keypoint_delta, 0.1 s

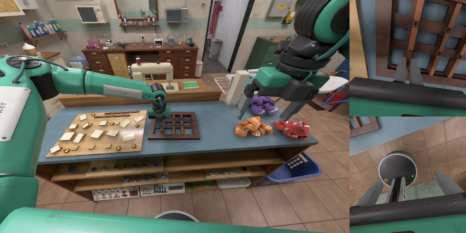R 238 216 233, 0 100 0, 100 0 -6, 110. L -75 485 436, 0 100 0, 100 0 0, 8. Base. Camera 531, 0 69 72, 100 0 0

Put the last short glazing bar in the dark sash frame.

R500500500 L501502500491500500507500500 B500500500
